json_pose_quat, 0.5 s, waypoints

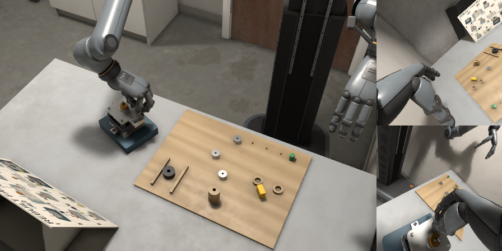R 417 -483 120, 0 -1 -100, 6 100 -1, 19, tips 17 29 124, 25 64 125, 6 65 125, -14 43 56. L 522 61 316, 0 0 -100, -93 36 0, 96, tips 17 13 122, 29 -106 123, 6 -107 125, -18 -107 121. Base. Camera 1204 -129 1038, -62 -16 -77, -22 98 -3
{"right": {"position": [0.417, -0.483, 0.120], "rotation": [0.001, -0.028, -1.000, 0.003], "gripper": 0.019, "thumb": [0.017, 0.029, 0.124], "index": [0.025, 0.064, 0.125], "middle": [0.006, 0.065, 0.125], "ring": [-0.014, 0.043, 0.056]}, "left": {"position": [0.522, 0.061, 0.316], "rotation": [0.000, 0.564, -0.826, 0.001], "gripper": 0.096, "thumb": [0.017, 0.013, 0.122], "index": [0.029, -0.106, 0.123], "middle": [0.006, -0.107, 0.125], "ring": [-0.018, -0.107, 0.121]}, "base": [0.000, 0.000, 0.000]}

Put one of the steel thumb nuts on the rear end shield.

{"right": {"position": [0.416, -0.480, 0.129], "rotation": [0.005, 0.030, -0.999, -0.016], "gripper": 0.039, "thumb": [0.017, 0.018, 0.124], "index": [0.026, 0.076, 0.125], "middle": [0.006, 0.077, 0.125], "ring": [-0.014, 0.042, 0.061]}}
